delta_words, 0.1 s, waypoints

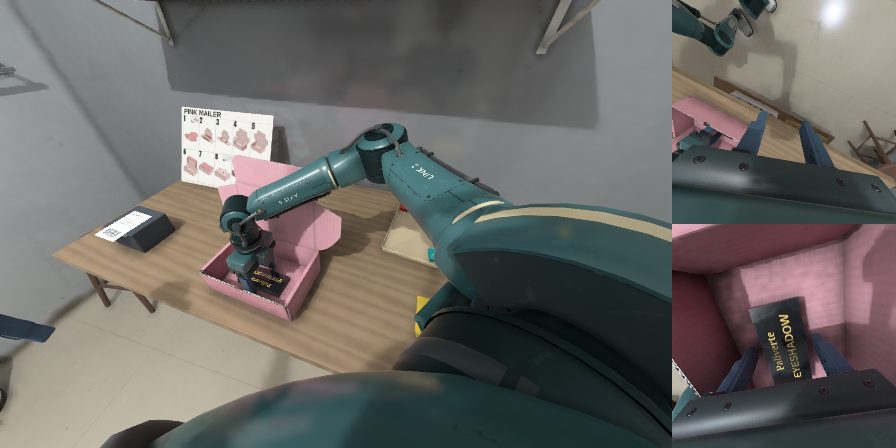R -193 487 348, 0 100 0, 37 0 93, 75. L -457 339 144, 21 97 16, -97 19 14, 46. Base. Head -40 41. Camera 509, 0 66 75, 100 0 0

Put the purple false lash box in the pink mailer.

R up 60 tipaway 0 L away 1 B500500500 E503500
